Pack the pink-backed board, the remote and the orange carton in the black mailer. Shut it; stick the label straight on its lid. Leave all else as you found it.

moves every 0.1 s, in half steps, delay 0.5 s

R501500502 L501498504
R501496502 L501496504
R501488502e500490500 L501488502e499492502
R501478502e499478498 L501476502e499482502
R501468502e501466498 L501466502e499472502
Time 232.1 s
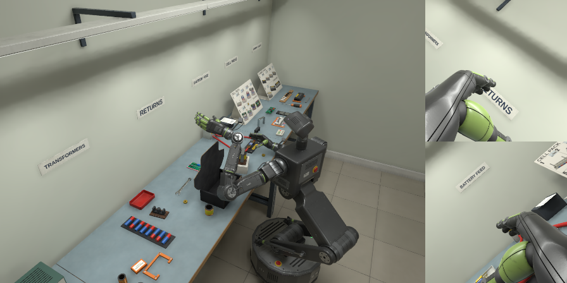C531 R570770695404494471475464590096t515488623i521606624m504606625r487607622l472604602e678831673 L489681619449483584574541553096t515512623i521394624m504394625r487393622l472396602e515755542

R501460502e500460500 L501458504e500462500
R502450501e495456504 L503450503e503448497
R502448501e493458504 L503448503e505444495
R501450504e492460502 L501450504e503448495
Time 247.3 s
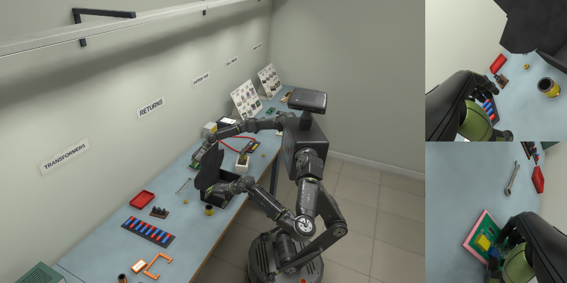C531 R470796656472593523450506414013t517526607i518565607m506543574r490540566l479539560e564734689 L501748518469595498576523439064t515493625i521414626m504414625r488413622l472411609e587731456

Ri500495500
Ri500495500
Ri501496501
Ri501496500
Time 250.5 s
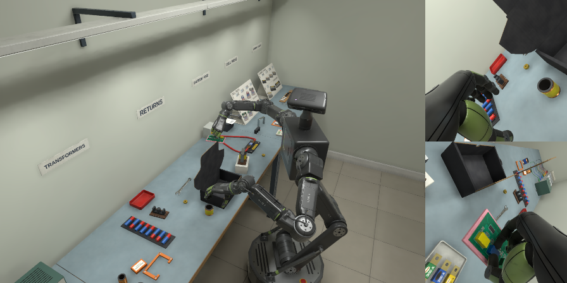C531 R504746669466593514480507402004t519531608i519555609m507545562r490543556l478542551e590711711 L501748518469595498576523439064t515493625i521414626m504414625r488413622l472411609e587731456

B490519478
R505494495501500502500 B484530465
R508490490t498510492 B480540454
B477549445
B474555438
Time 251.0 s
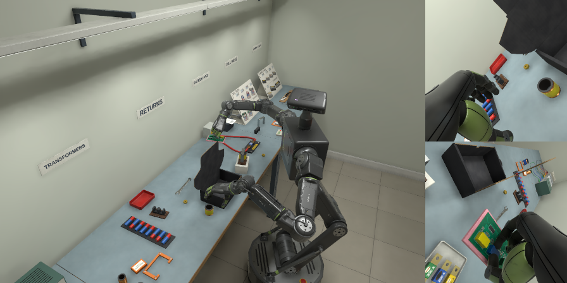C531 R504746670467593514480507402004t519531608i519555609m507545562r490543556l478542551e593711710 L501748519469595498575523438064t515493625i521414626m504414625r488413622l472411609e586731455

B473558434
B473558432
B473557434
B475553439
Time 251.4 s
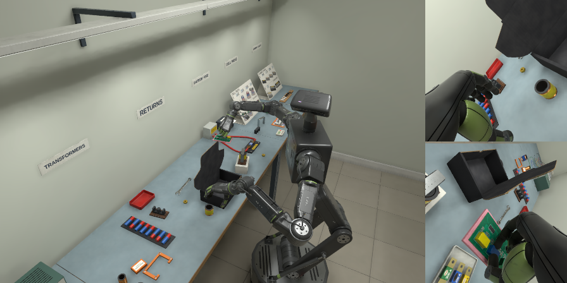C531 R522746668468593517469507405004t518531608i519555609m507545562r490543556l478542551e617710696 L501748518469595501568523430064t515493625i521414626m504414625r488413622l472411609e578730443

B478547447
B482538456
B486528467
B491517479
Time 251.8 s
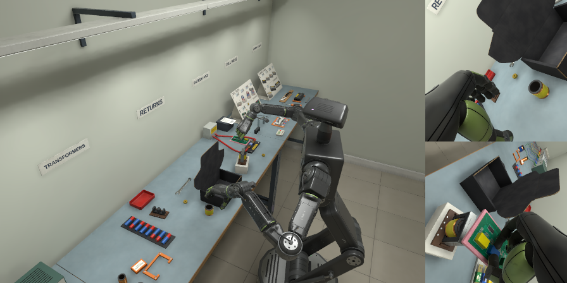C531 R551746660472593523451507413004t518531608i519555609m507545562r490543556l478542551e650711669 L501748517470595508553523418064t515493625i521414626m504414625r488413622l472411609e561731430

hold
hold
hold
hold
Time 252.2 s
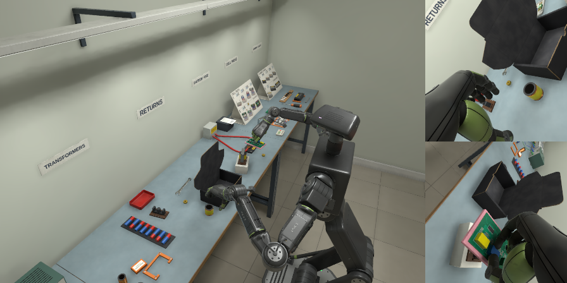C531 R570745650475593527439507421004t518531608i519555609m507545562r490543556l478542551e666711650 L501748516471595512541523412064t515493625i521414626m504414625r488413622l472411609e551731423

hold
hold
hold
hold
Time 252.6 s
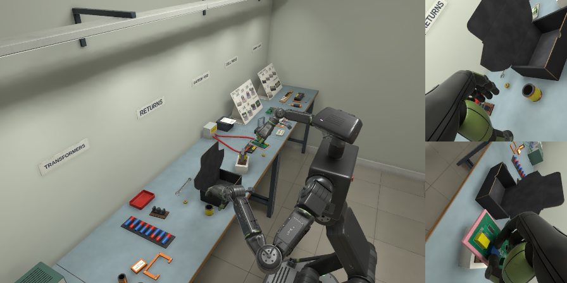C531 R575746649476593528436507423004t518531608i519555609m507545562r490543556l478542551e671711645 L501748517472595513538523410064t515493625i521414626m504414625r488413622l472411609e547731422

hold
hold
R481498476500498500500
R457496450500496500500
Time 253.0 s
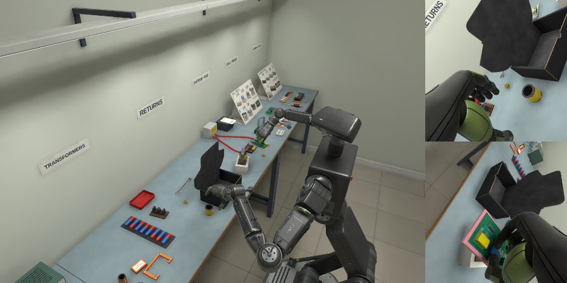C531 R575746649476593528436507423004t518531608i519555609m507545562r490543556l478542551e671710645 L501748517472595513538523410064t515493625i521414626m504414625r488413622l472411609e547731421

R432496427500494500500
R419498416500492500500
R415504409500492500500
R417512409501492502500t497510492
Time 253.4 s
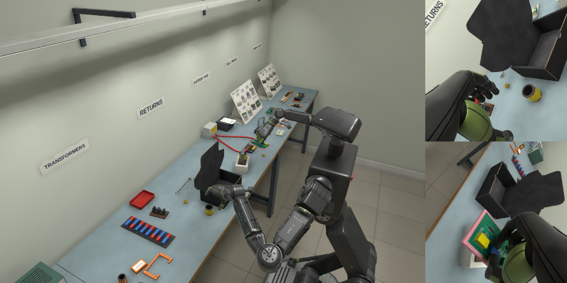C531 R574746649476593528436507423004t518531608i519555609m507545562r490543556l478542551e670711645 L501748517472595513538523410064t515493625i521414626m504414625r488413622l472411609e547731421

R419524410501490502500e405520485
R420534414500490500500e407522478
R421542416500492500500e409526471
R424550419501492502500e416528465
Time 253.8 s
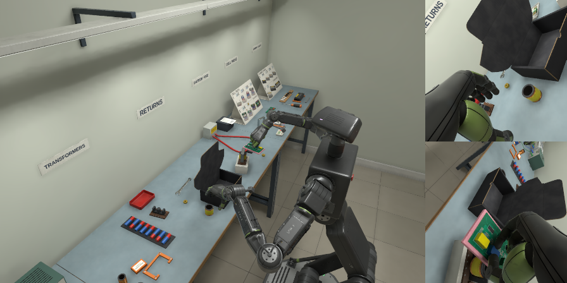C531 R559746633475593527440507420004t518531608i519555609m507545562r490543556l478542551e652716645 L501748517472595513538523410064t515493625i521414626m504414625r488413622l472411609e547731421

R432550427499492502500
R441546437499494502500
R456534452501494502500
R472522466t500509493i504483486
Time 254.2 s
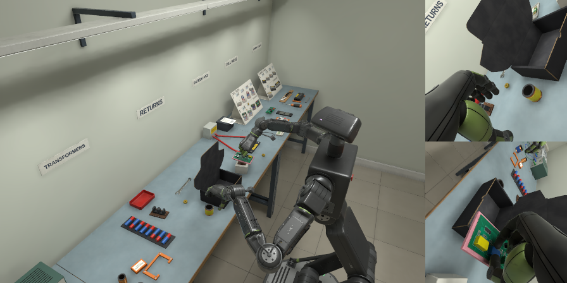C531 R543751617474593525445507417003t516532608i519556610m507545562r490543556l478542551e637720642 L501748517472595513538523410064t515493625i521414626m504414625r488413622l472411609e547731421

R488510485
R499502496
hold
hold
